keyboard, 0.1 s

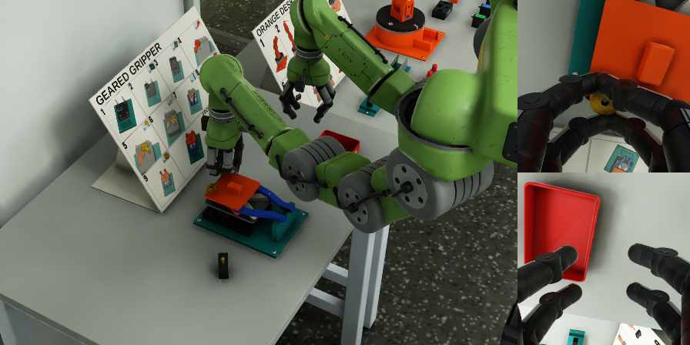R 105 1147 1476, 0 100 -1, -96 0 27, 39, tips 18 -28 147, 18 27 147, -18 27 147, -18 -27 147. L -76 1191 1326, 0 100 0, -30 0 -95, 0, tips 20 -1 142, 18 -6 146, -18 0 143, -18 8 146. Base. Camera 2130, 0 67 74, 100 0 0

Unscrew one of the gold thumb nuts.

L> q13
